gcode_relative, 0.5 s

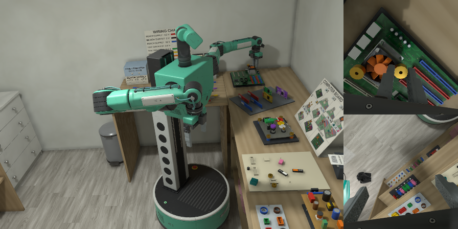R 382 -453 359, 0 0 -100, 0 100 0, 110. L 121 940 103, 0 -1 -100, 89 -45 0, 21. Base. Camera 935 -1310 1085, -53 68 -51, 82 56 -11

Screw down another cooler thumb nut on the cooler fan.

T2 G91 G1 X-0.3 Y0.0 Z0.0 A0.0 B0.0 C24.4 S30.6
